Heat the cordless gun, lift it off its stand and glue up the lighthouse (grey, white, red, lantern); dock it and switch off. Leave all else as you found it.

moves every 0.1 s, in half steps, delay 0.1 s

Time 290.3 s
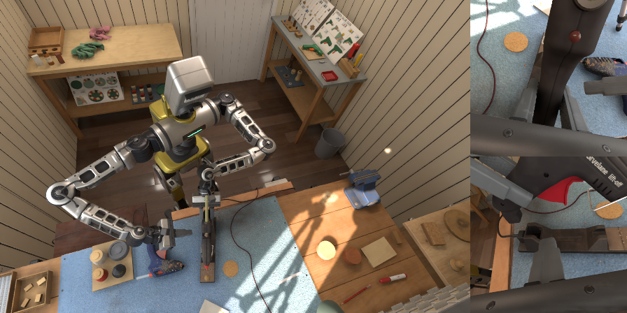C556 R477756323584549522525500403000e368705338 L493747329505573431400500492028e552711403

hold
R500500500
hold
B500500494
B500500484
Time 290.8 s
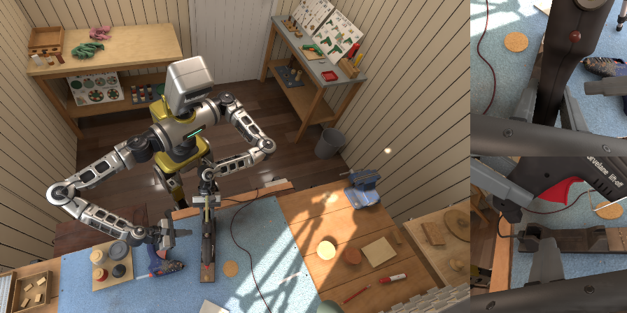C556 R477756323584549522526500403000e368705338 L493747329506573431400500492028e552711403

L497498501 B499500473
R498500499 B499500463
B499500453
R498500499 L498498499 B499500445
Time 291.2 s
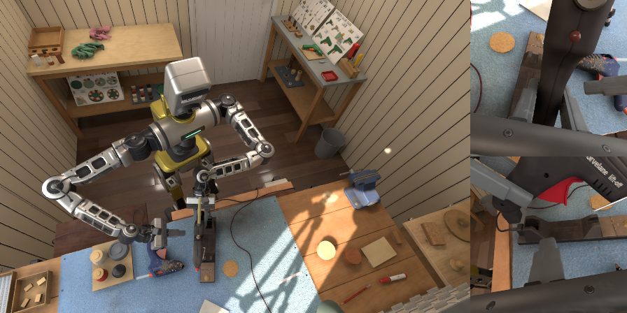C556 R468756321586549516518500402000e361705345 L484747327500573431400500499028e549711396

B499500438
R497500501 B499500432
B499500427
B499500424
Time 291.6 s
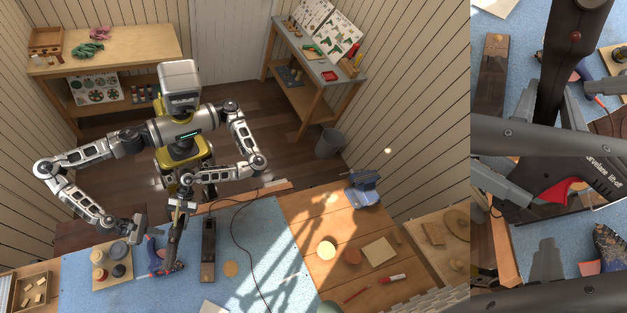C556 R446756321587549499499500400000e345705365 L463747324487573433402500518028e539711380

L498498499 B499500423
B499500424
L499498502 B499500426
B498500430
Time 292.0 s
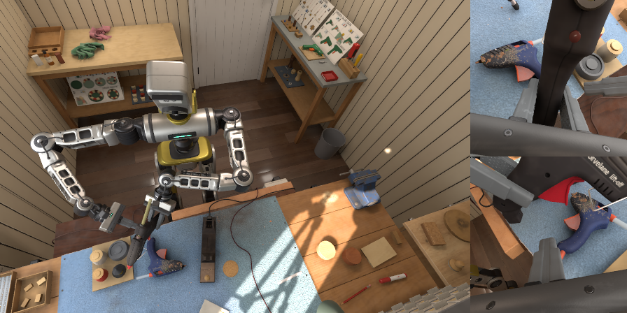C556 R419756328585549479475500403000e331705394 L436747325472573437409500541028e523711362

B498500435
B499500442
B500501449
L503498499 B500501458
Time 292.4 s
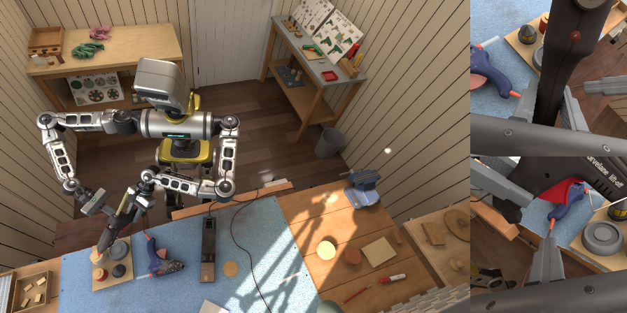C556 R397756338578549462456500410000e325705420 L414747333460573444419500559028e507711350

B499500469
B499499480
R501500498 B500500490
R503500497 L503498499
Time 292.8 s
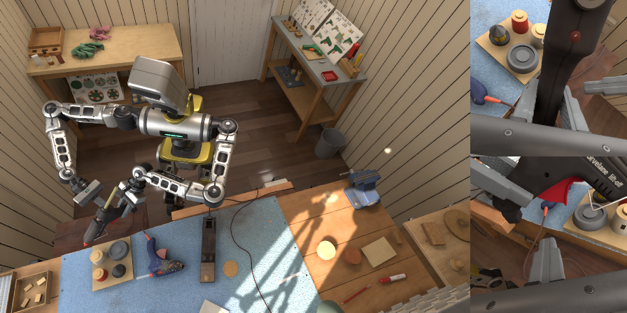C556 R388756345574549454447500415000e324705434 L403747338454573449426500567028e498711346

hold
hold
hold
R512496489 L508496496503498497500
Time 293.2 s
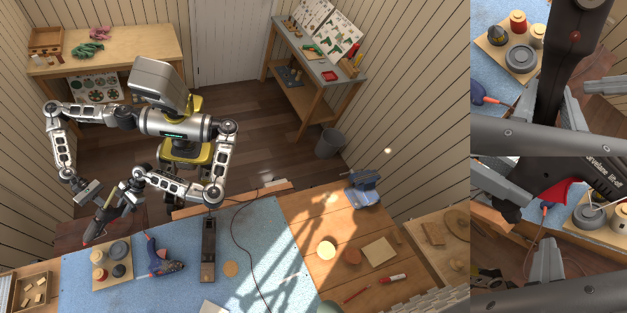C556 R388756344574549454447500415000e324705434 L403747337454573449426500567028e498711345

R526494475 L517492493510494491500
R539490461502502501500 L525488488515490486500
R546488452 L527486488520488484500
R542490459499502502500 L529486489523488483500
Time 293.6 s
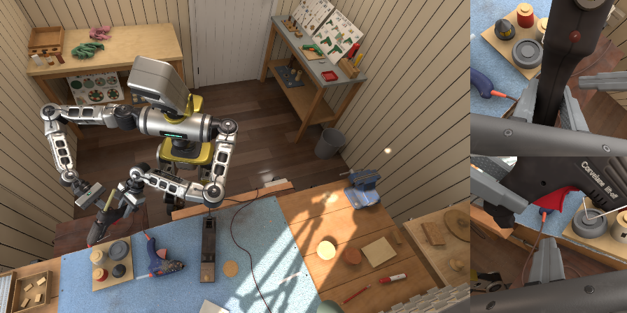C556 R393754339574549454446501416000e324704427 L407746336461579453423500564028e498709345

R529494472 L528488493523488483500
R513496487 L523490500523490483500
R503498497 L517492506522494484500
L512494508518496489500
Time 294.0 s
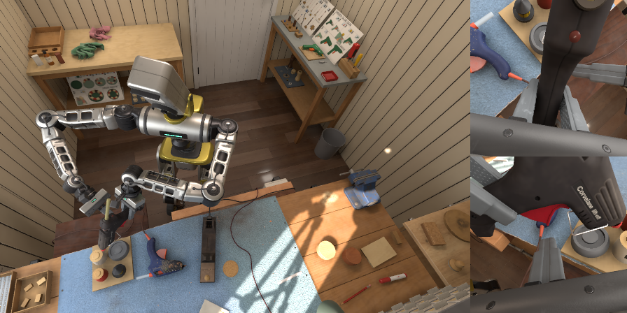C556 R399753332573550453446500416000e325703418 L413743334478592467418500557028e496706345

L508496507513496492500
hold
L500498500500500500500
L500498500
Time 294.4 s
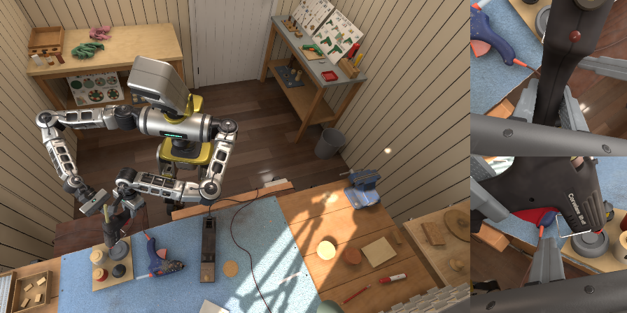C556 R399753332573550453446500416000e325703418 L415743336485596477416500555028e493705345

hold
R503500499 L500500500
R511506493 L503504499500500500500
R524514487 L507508498
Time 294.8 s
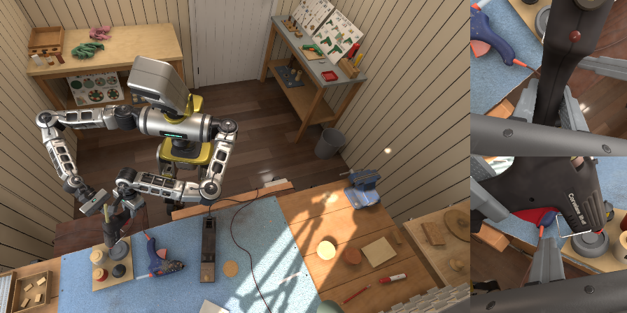C556 R399753332573550453446500416000e325703418 L415743336485596477416500555028e494705345

R534518482500502500500 L510512497501500498500
R539520480 L509514499
R536520481 L508512501502498501500
R534518482 L506508500502498501500
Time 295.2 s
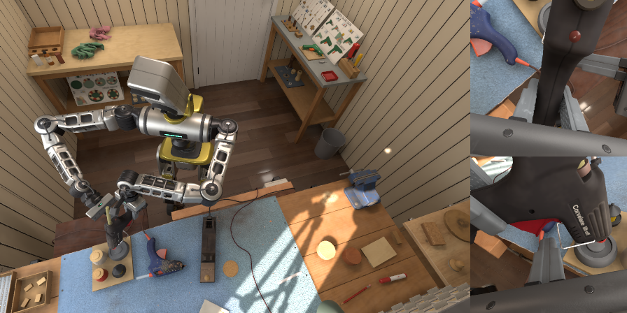C556 R406757329572550453445500416000e327704410 L416746335486596478416501555028e495707345

R530514487 L504502499500500500500
R522508493
R515500501
R509496505
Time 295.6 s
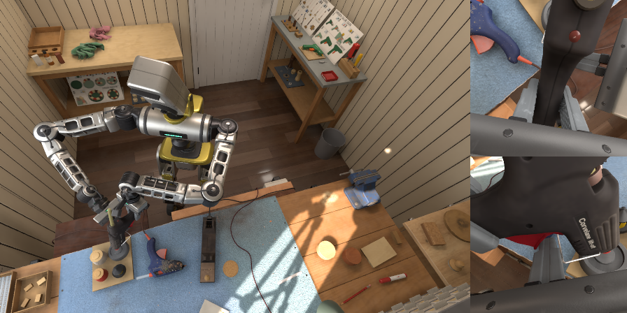C556 R412760325572550452445500417000e330704402 L418747335487597479416501554028e496707345

R507494505
R507496505
R507496505
R506496506
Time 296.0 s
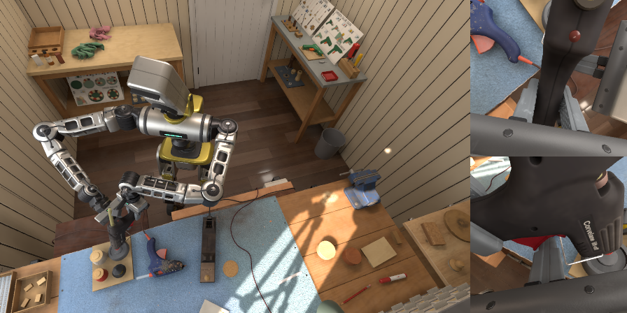C556 R413759326572550452445500417000e330703402 L418747335488597479416501554028e496707345

R506494506
R506494506
hold
R506494506
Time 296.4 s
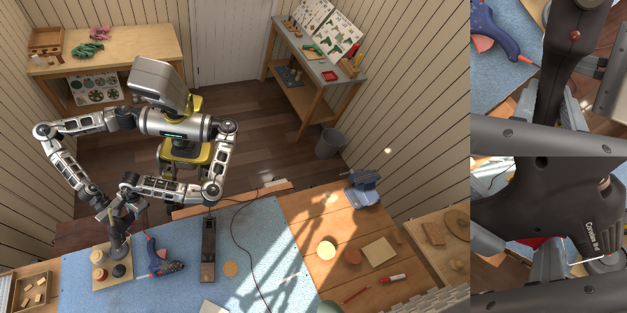C556 R413759326572550452445500417000e330702402 L418747335488597479416501554028e496707345

R508494507
R508494507
R508494507
R508494507
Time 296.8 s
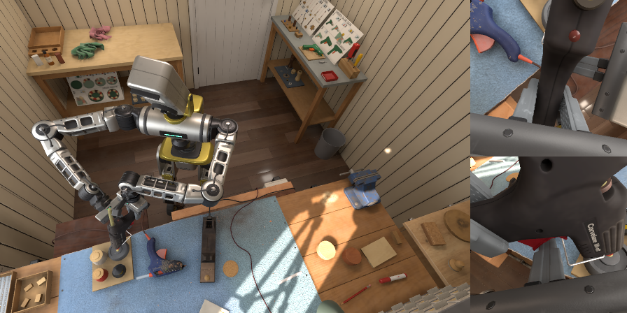C556 R413758327572550452444500417000e330701402 L418747335488597479416501554028e496707345

R508494507
R508494507
R508494507
R508492507
